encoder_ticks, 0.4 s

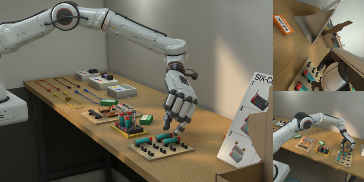R joints 34 62 54 -73 88 44, 545 -529 70, -46 4 -89, -9 -100 0, 25, tips 21 34 176, 22 99 178, 9 61 105, -14 57 94, -30 55 84. Torso joints 510. Camera -331 -1728 567, 51 83 -24, 85 -53 -3
2436,2750,2658,1217,3046,2548,25,21,34,176,22,99,178,9,61,105,-14,57,94,-30,55,84,510

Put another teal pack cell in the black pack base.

2439,2776,2650,1220,3026,2563,12,22,44,176,22,88,178,9,62,105,-14,58,94,-30,55,85,510
